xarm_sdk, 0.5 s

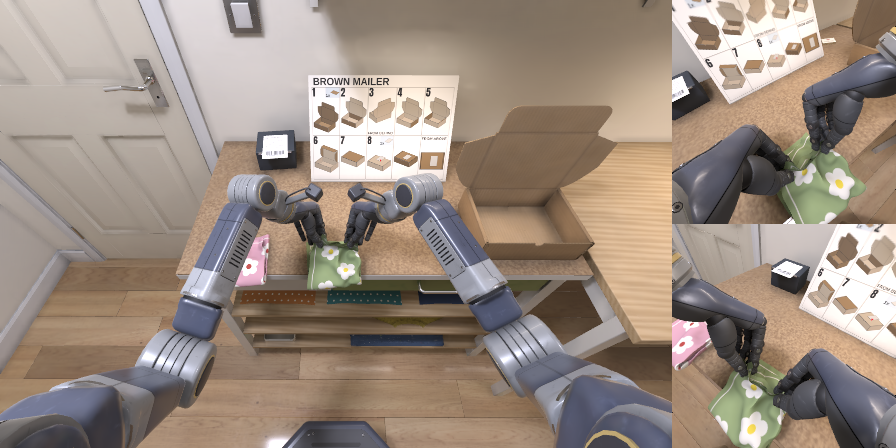R 546 -35 873, -31 35 -89, 94 25 -23, 0, tips 15 39 125, 21 51 126, 4 49 124, -13 47 122, -28 49 109. L 546 36 873, -31 -35 -88, -94 25 24, 0, tips 14 -40 125, 22 -51 126, 4 -51 126, -12 -45 120, -28 -49 109. Base. Head 0 51. Camera 111 0 1478, 63 0 -78, 0 -100 0
right.set_servo_cartesian([545.6, -34.9, 873.3, -165.2, -23.7, 98.8])
right.set_gripper_position(0)
right.move_thumb(15.2, 38.9, 125.3)
right.move_index(21.0, 50.8, 125.7)
right.move_middle(3.6, 48.7, 124.3)
right.move_ring(-12.8, 46.9, 122.0)
right.move_little(-28.1, 49.1, 109.1)
left.set_servo_cartesian([546.3, 36.4, 872.6, 165.1, -23.7, -98.6])
left.set_gripper_position(0)
left.move_thumb(14.3, -39.6, 125.1)
left.move_index(21.5, -51.1, 125.9)
left.move_middle(3.7, -50.6, 126.0)
left.move_ring(-12.0, -45.3, 120.2)
left.move_little(-28.1, -49.0, 109.4)
base.move(0.0, 0.0, 0.0)
head.move(0.0, 51.1)

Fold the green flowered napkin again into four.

right.set_servo_cartesian([563.7, -33.8, 836.4, -156.1, -24.4, 94.9])
right.move_thumb(15.3, 46.1, 122.2)
right.move_index(20.3, 48.7, 123.8)
right.move_middle(4.6, 51.7, 124.3)
right.move_ring(-12.8, 51.9, 122.0)
right.move_little(-29.1, 54.1, 109.1)
left.set_servo_cartesian([563.5, 37.3, 835.7, 156.1, -24.4, -94.7])
left.move_thumb(15.3, -46.8, 123.0)
left.move_index(20.5, -49.1, 124.9)
left.move_middle(3.7, -50.7, 125.1)
left.move_ring(-12.0, -51.4, 121.2)
left.move_little(-28.1, -54.0, 109.4)
base.move(0.0, 0.2, 0.0)
head.move(0.0, 50.9)
